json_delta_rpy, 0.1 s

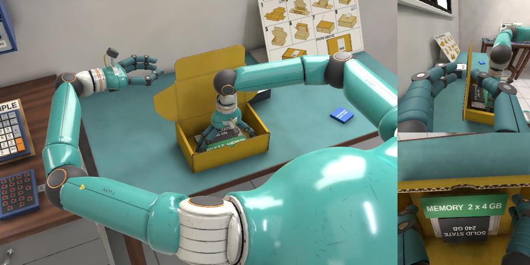R 516 -1 34, -1 0 -100, 2 100 0, 126, tips 0 -89 137, 12 88 138, -12 88 138. L 635 165 289, 14 -98 -14, -99 -13 -3, 24, tips 0 21 145, 12 -20 146, -12 -20 146. Base. Camera -316 377 952, 69 -24 -69, -36 -93 -4

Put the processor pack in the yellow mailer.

{"right": {"position": {"x": -0.9, "y": -0.5, "z": 14.0}}}
